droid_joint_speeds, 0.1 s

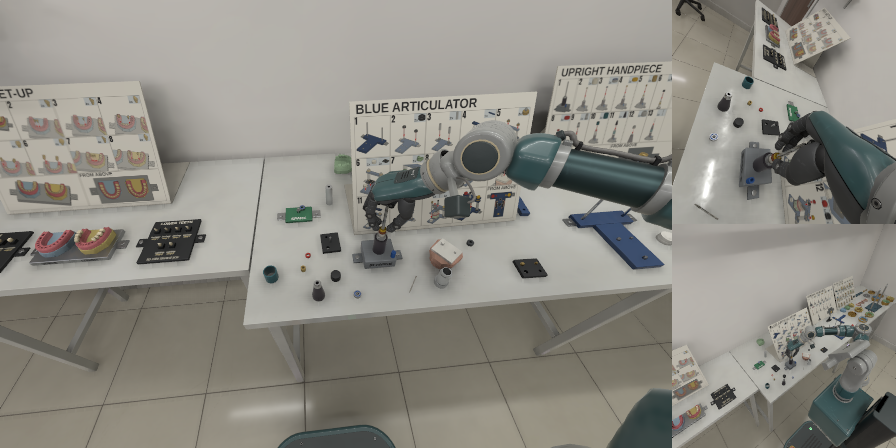R joints 107 68 -109 118 106 -46 -19, 468 -140 117, 2 4 -100, 46 89 5, 12, tips 15 33 124, 23 60 125, 6 61 126, -10 40 66, -21 39 59. Torso joints 559. Base. Head -6 49. Camera 130 -12 518, 65 -6 -75, -10 -100 0

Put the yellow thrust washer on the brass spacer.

[-0.06, 0.00, -0.02, 0.00, -0.04, 0.05, -0.01, 0.88, 0.000, 0.016, 0.000, 0.000, 0.000, 0.000, 0.000, -0.020, 0.000, 0.000, 0.000, 0.000, 0.000, 0.000, 0.000, 0.000, 0.000, 0.000, 0.00, 0.00, 0.00]
